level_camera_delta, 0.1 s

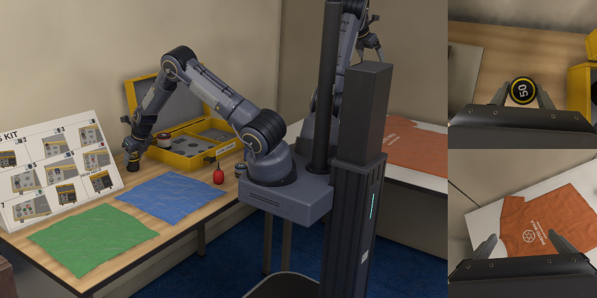R 646 403 2033, 50 82 29, 50 0 -86, 110. L -354 735 1659, -33 91 26, 63 0 78, 54. Base. Camera 778, 0 38 92, 100 0 0

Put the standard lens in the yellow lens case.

R500500500 L500500500500500500498
